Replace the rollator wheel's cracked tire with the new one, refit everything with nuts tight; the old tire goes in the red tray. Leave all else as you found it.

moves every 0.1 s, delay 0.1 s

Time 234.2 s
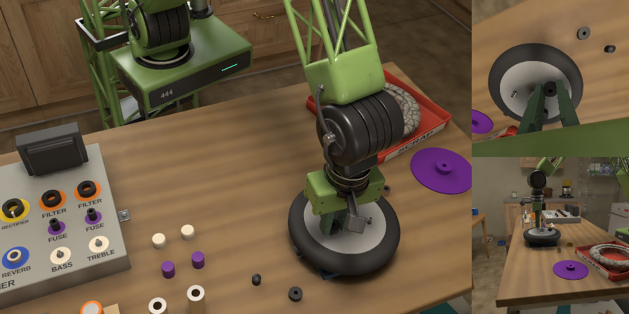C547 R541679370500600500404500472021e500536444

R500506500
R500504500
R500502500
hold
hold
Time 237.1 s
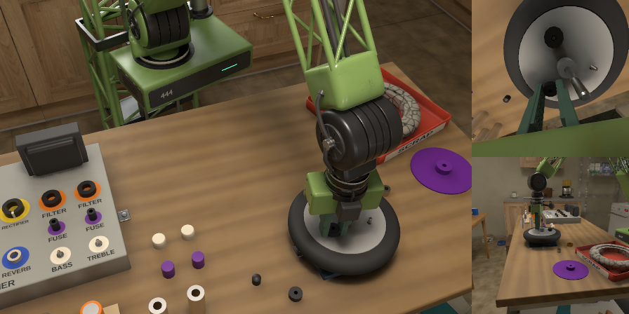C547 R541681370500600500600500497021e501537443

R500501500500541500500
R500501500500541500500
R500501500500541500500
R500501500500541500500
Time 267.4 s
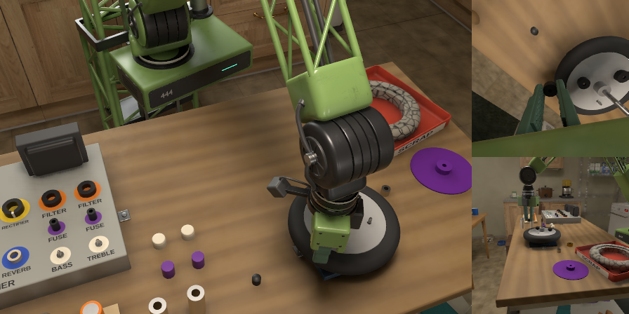C547 R535671357500600500498500600022e495536441

R522478517500460500500
R523479518501459500500
R524482519501459500500
R525486520500460500500
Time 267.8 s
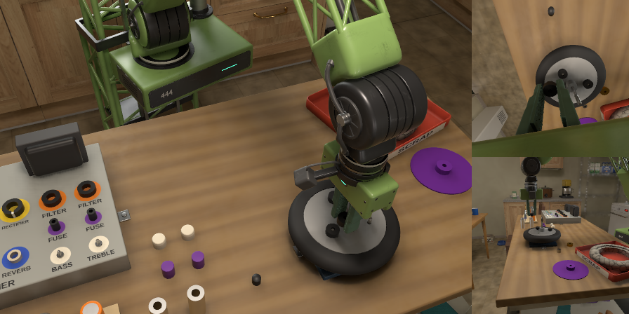C547 R544661365500600500441500581022e499532449

R525493521500460500500
R525501521500460500500
R521514517500460500500
R515524512500460500500
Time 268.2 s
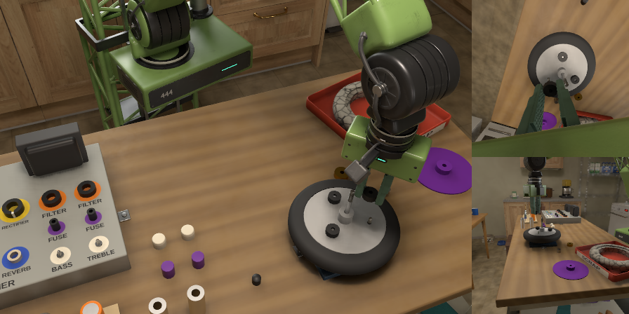C547 R555659374500600500406500533022e504531454

R509529506501460500500
R504527503501462499500
R501523501500470499500
R499519501500480500500
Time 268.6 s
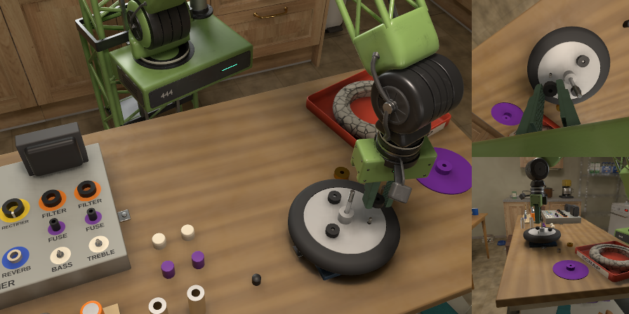C547 R559671376500600501403500476022e508536450

R500513500500490500500
R500506499
R500502500
R500501500499500500500
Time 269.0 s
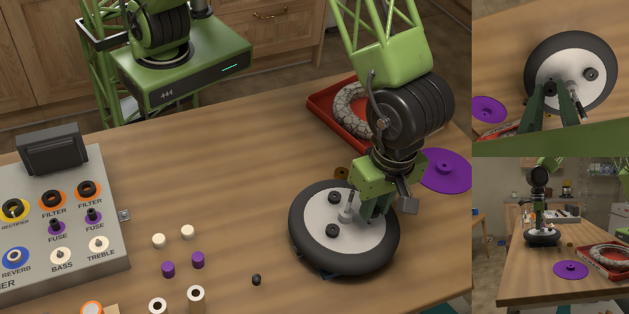C547 R558676376500600501407500464022e509537448

hold
hold
hold
R500502500
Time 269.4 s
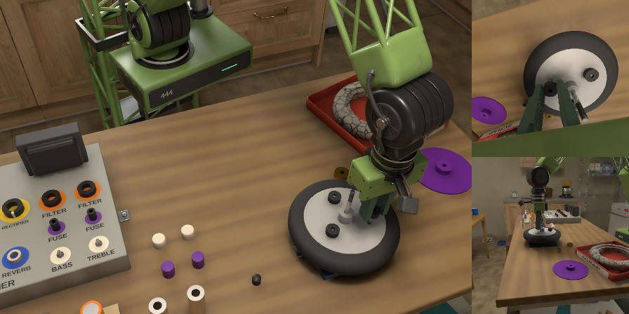C547 R559676376500600500407500463022e509537449

R500505500
R500507500
R500507500
R500507500
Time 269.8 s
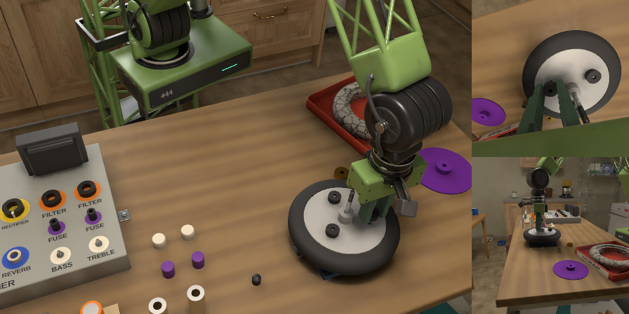C547 R559679376500600500407500463022e510538448

R500507500
R500506500
R500505500
hold
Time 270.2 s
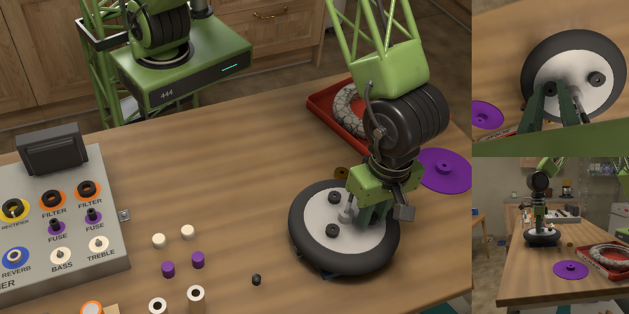C547 R559681376500600500407500463022e511539446

hold
R500501500500517500500
R500501500500534500500
R500501500500541500500
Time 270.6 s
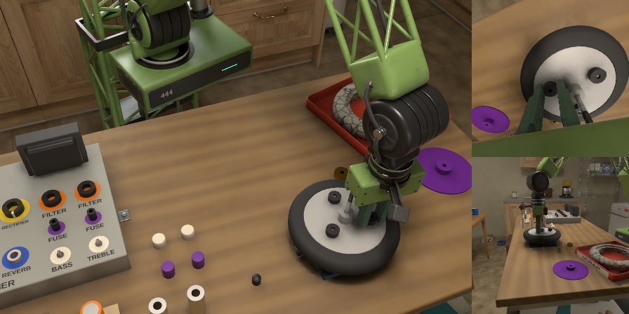C547 R559681376500600500401500487022e511539446

R500501500500542500500
R500501500500542500500
R500501500500541500500
R500501500500541500500
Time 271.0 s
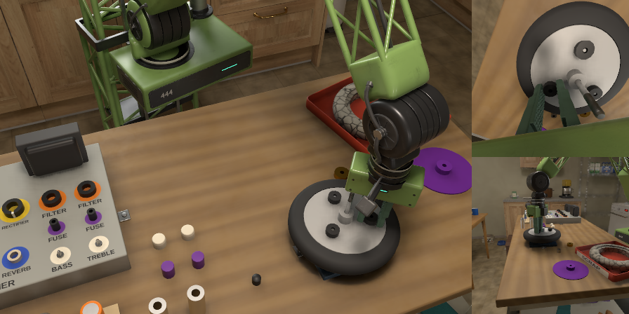C547 R558681376500600500412500547022e511539446

R500501500500542500500
R500501500500542500500
R500501500500542500500
R500501500500542500500
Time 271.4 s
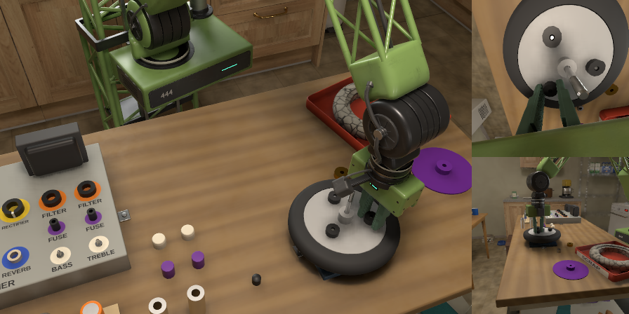C547 R558681376500600500455500590022e511539446

R500501500500542500500
R500501500500542500500
R500501500500542500500
R500501500500542500500
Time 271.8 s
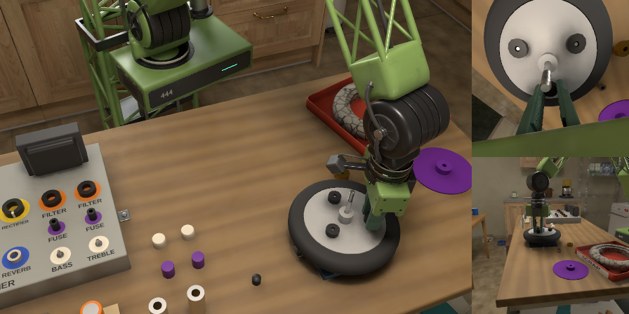C547 R558681376500600500516500599022e511539446

R500501500500542500500
R500501500500541500500
R500501500500541500500
R500501500500542500500
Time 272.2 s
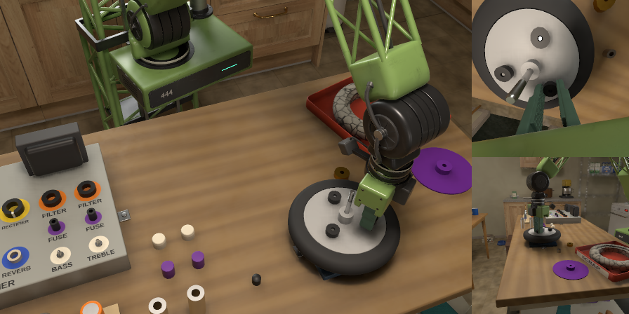C547 R558681376500600500570500571022e511539446

R500501500500542500500
R500501500500542500500
R500501500500542500500
R500501499500542500500
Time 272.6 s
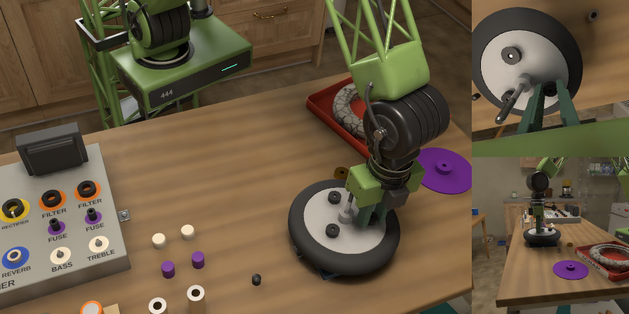C547 R559681376500600500599500517022e511539446

R500501499500542500500
R500501500499542500500
R500501500500542500500
R500501500500541500500
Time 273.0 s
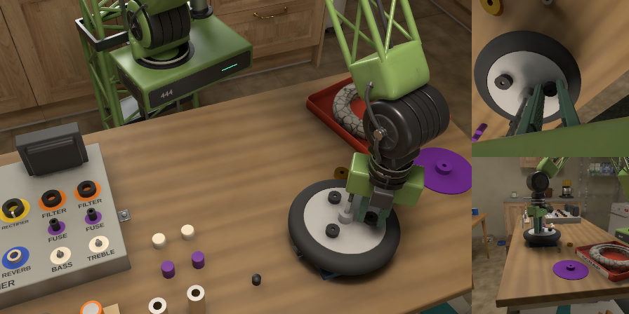C547 R559681376500600500590500456022e511539446

R500501499500541500500
R500501500500542500500
R500501500500542500500
R500501500500541500500
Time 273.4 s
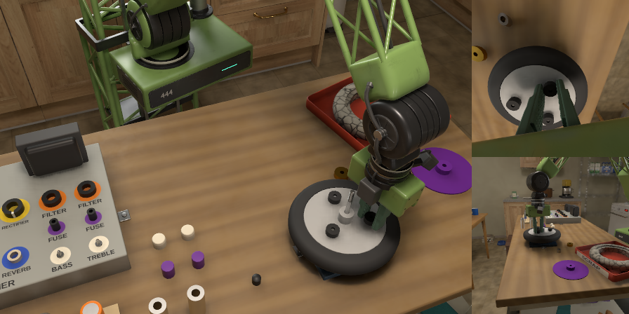C547 R559681376500600500547500412022e511539446

R500501500500541500500
R500501500500541500500
R500501500500533500510
R500501500500517500508
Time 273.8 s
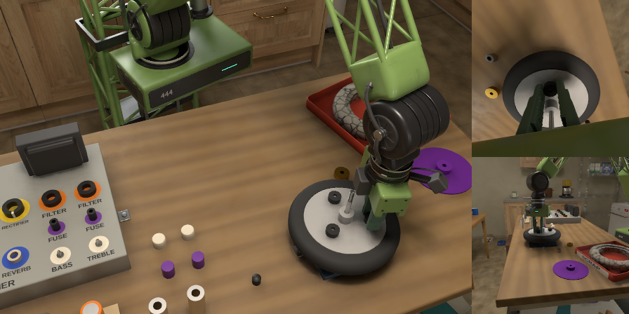C547 R559681376500600500492500400023e511539446

hold
hold
hold
hold
R500500500500483500500
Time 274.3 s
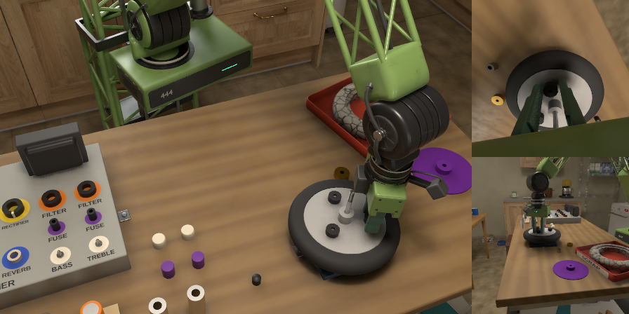C547 R559681376500600500488500401030e511539446

R499500500500466500500
R499500500500459500500
R500500500500459500500
R501500500500459500500
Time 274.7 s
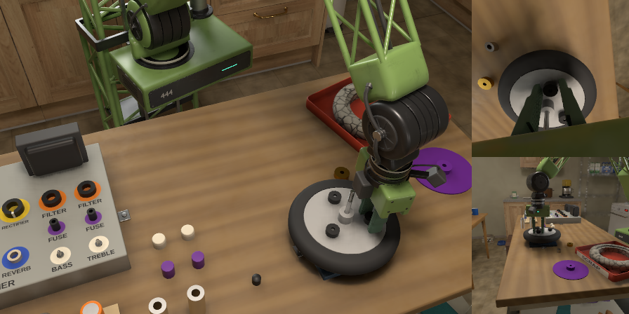C547 R558681376500600500536500407030e511539446

R500500500500459500500
R500500500500459500500
R500500500500459500500
R500500500500459500500
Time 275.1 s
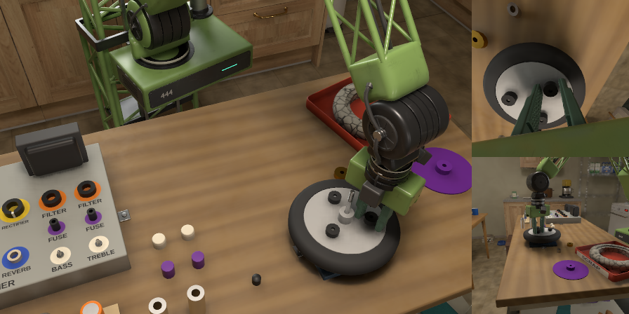C547 R559681376500600500583500444030e511539446

R500500500500459500500
R500500500500459500500
R500500500500459500500
R500500500500459500500
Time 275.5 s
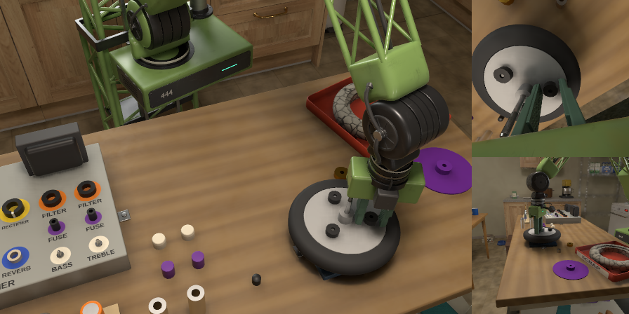C547 R559681376500600500600500503030e511539446

R500500500500459500500
R500500500500459500500
R500500500500459500500
R500500500500459500500
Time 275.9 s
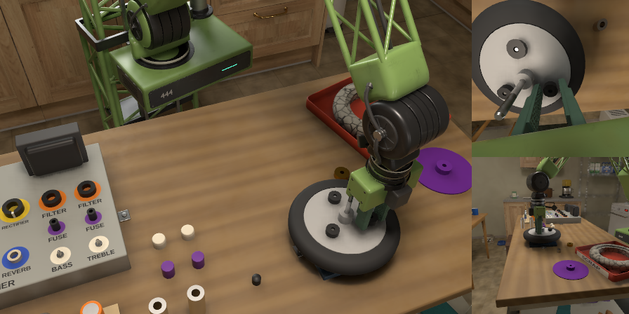C547 R559681376500600500579500561030e511539446

R500500500500459500500
R500500500500459500500
R500500500500459500500
R500500500500459500500
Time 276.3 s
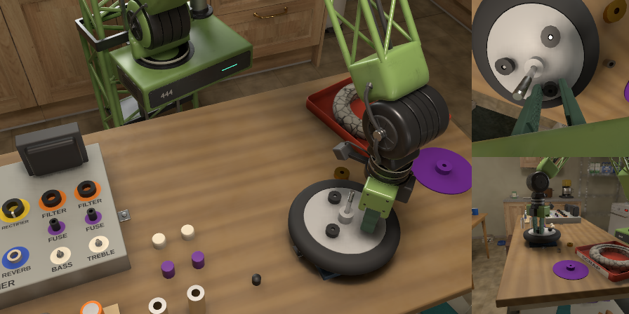C547 R559681376500600500529500596030e511539446

R500500500500459500500
R500500500500459500500
R500501500500459500500
R500500500500459500500
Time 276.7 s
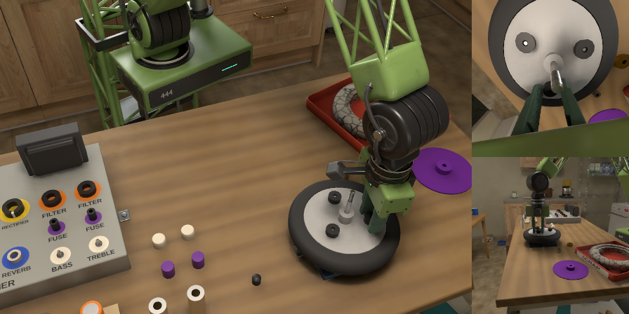C547 R559681376500600500468500595030e511539446

R500500500500459500500
R500500500500459500500
R500500500500459500500
R500500500500459500500
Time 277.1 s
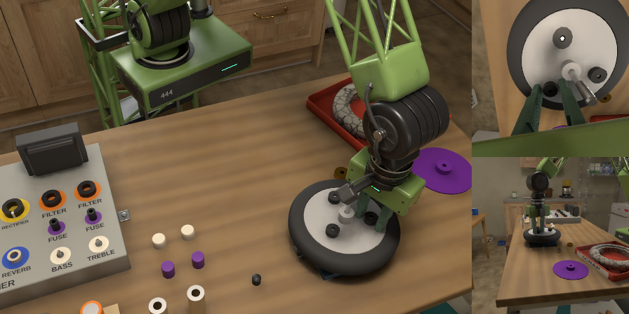C547 R559682376500600500419500559030e511539446

R500500500500459500500
R500500500500459500500
R500500500500459500500
R500500500500459500500
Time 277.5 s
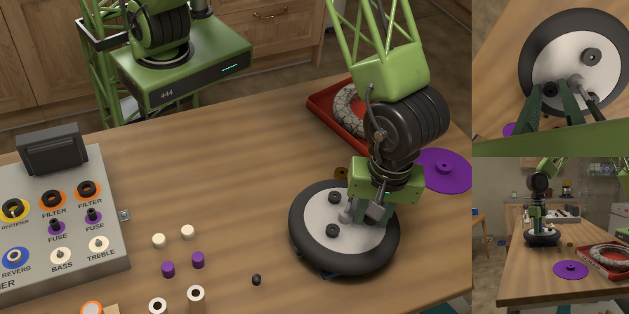C547 R559681376500600500400500501030e511539446

R500500500500467500470
R500500500500483499500
hold
R500500500500500500500
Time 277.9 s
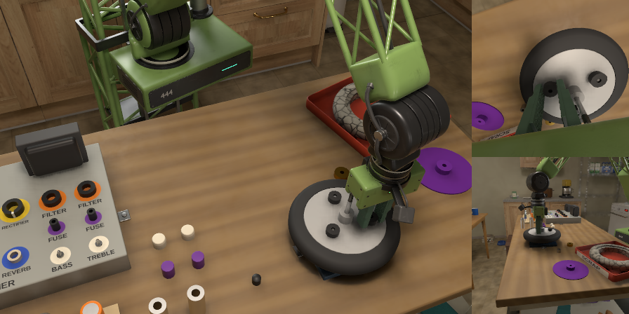C547 R559682376500600500407500463023e511539446

hold
hold
hold
hold
R500500500500517500500
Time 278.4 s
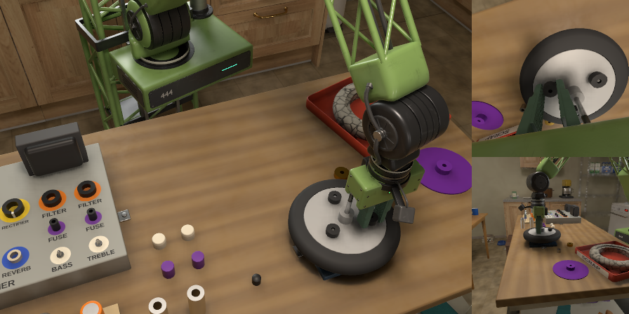C547 R559682376500600500407500463022e511539446

R500500500500534500500
R500500500500541500500
R500500500500541500500
R500500500500541500500
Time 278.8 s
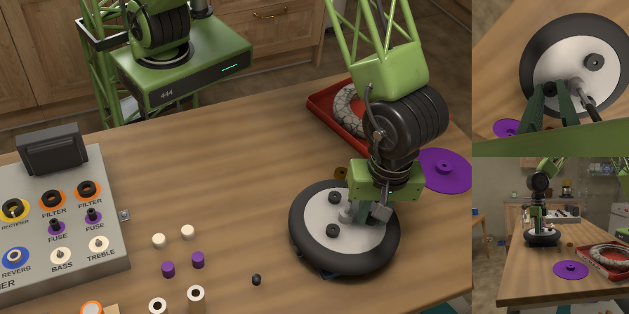C547 R559682376500600500402500518022e511539446

R500500500500541500500
R500500500500541500500
R500500500500541500500
R500500500500541500500
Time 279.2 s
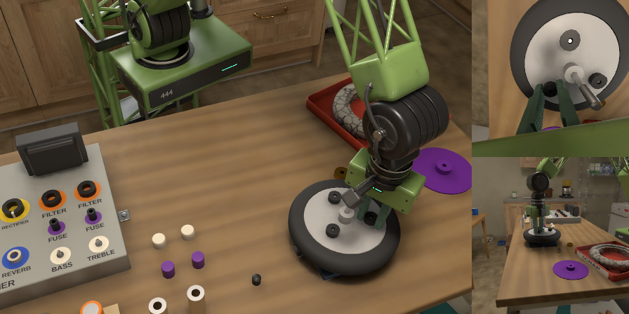C547 R559682376500600500431500572022e511539446

R499500500500541500500
R499500500500541500500
R500500500500541500500
R500500500500541500500
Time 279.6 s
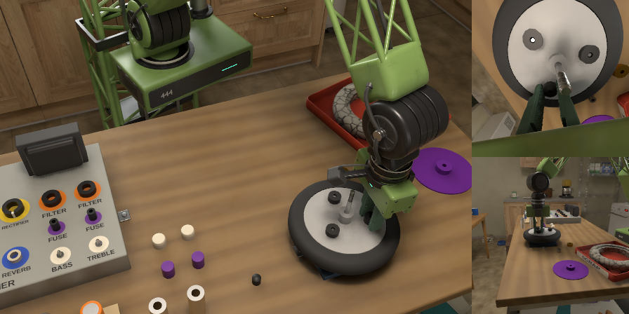C547 R559682376500600500485500599022e511539446

R500500500500541500500
R500500500500541500500
R500500500500541500500
R500500500500541500500
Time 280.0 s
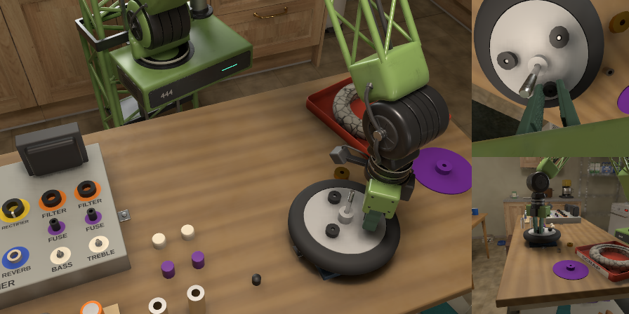C547 R559682376500600500545500589022e511539446

R500500500500541500500
R500500500500542500500
R500500500500542500500
R500500500500541500500
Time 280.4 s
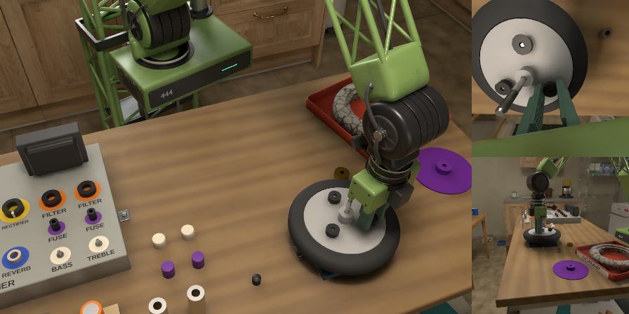C547 R559682376500600500589500545022e511539446

R500500500500541500500
R500500500500541500500
R500500500500541500500
R500500500500541500500
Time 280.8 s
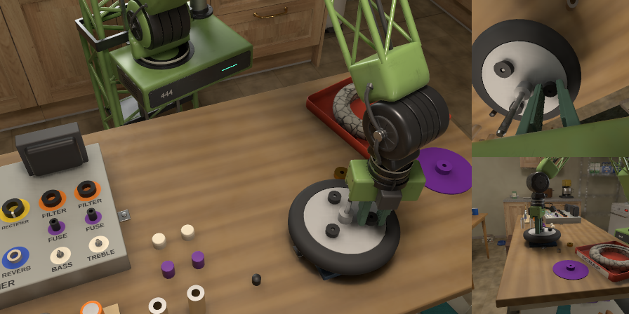C547 R559682376500600500599500485022e511539446

R500500500500541500500
R500500500500541500500
R500500500500541500500
R500500500500541500500
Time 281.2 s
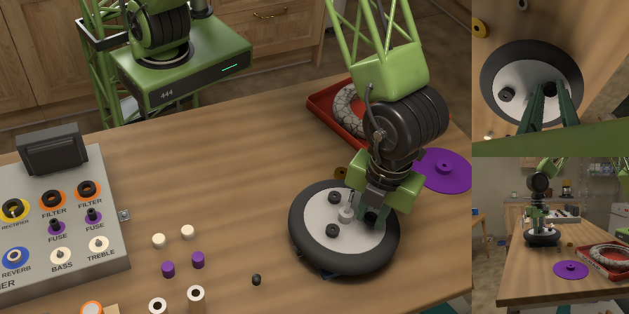C547 R559682376500600500572500431022e511539446

R500500500500541500500
R500500500500541500500
R500500500500541500500
R500500500500541500500
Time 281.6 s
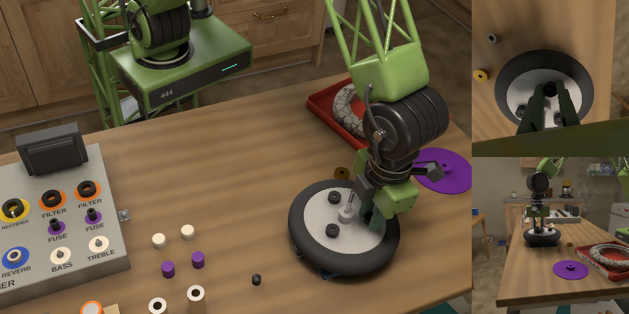C547 R559682376500600500519500402022e511539446

R500500500500533500510
R500500500500517500508
R500500500500505500500
hold
